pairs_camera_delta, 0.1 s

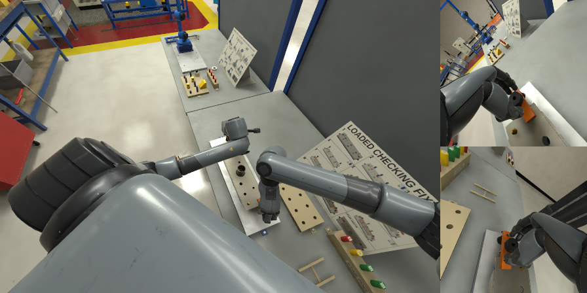R 178 232 601, -1 56 83, -6 83 -56, 40, tips 16 18 123, 26 75 124, 6 75 124, -13 40 67. L 54 -50 788, 0 54 84, 20 82 -53, 40, tips 17 -18 123, 26 -75 124, 6 -75 124, -13 -40 66. Base. Camera 728, 0 -55 -83

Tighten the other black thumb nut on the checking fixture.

R: position x=+1 y=+1 z=+0 rotation rx=+0.0 ry=+0.3 rz=+0.4 grip=-1 thumb thumb_x=+0 thumb_y=+0 thumb_z=+0 index index_x=+1 index_y=+0 index_z=+0 middle middle_x=+0 middle_y=+0 middle_z=+0 ring ring_x=+0 ring_y=+0 ring_z=+0 | L: rotation rx=+0.0 ry=+0.3 rz=+0.4 grip=-1 thumb thumb_x=+0 thumb_y=-1 thumb_z=+0 index index_x=+0 index_y=+0 index_z=+0 middle middle_x=+0 middle_y=-1 middle_z=+0 ring ring_x=+0 ring_y=+0 ring_z=-1 | base forward=+0 left=+0 turn_left=+0.0
